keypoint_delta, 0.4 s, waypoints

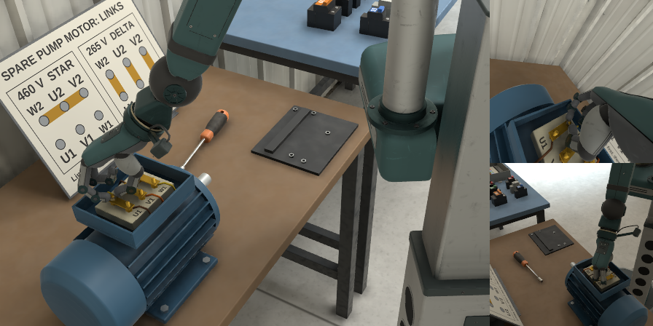R -255 664 725, -6 99 -11, -99 -5 9, 0, tips 11 37 106, 25 54 108, 7 44 71. Base. Camera 868, -4 64 77, 100 6 0

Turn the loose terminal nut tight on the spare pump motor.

R500501500504501499495501500t507504497i496497498m500500499 B500500500
